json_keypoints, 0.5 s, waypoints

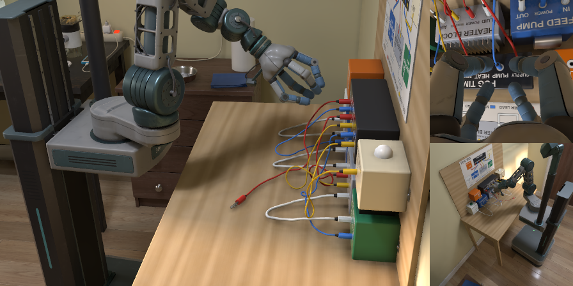R 564 110 1002, 78 -10 -61, 52 64 56, 39, tips 0 -29 158, 29 0 158, 0 29 158, -29 0 158. Base. Camera 676 -1212 1551, -24 85 -47, 97 25 -5
{"arm": {"points": [469.6, 122.2, 1075.8, 548.1, 91.5, 985.4, 579.0, 129.0, 1018.7], "thumb": [0.0, -29.0, 157.8], "index": [28.6, 0.0, 157.5], "middle": [0.0, 28.9, 157.7], "ring": [-29.1, 0.0, 157.8]}, "base": [0.0, 0.0, 0.000]}

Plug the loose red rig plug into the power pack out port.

{"arm": {"points": [422.8, 116.4, 1059.0, 470.4, 50.5, 965.9, 517.3, 65.2, 998.2], "thumb": [0.0, -28.9, 157.7], "index": [28.3, 0.0, 157.7], "middle": [0.0, 28.7, 157.8], "ring": [-28.9, 0.0, 157.8]}}
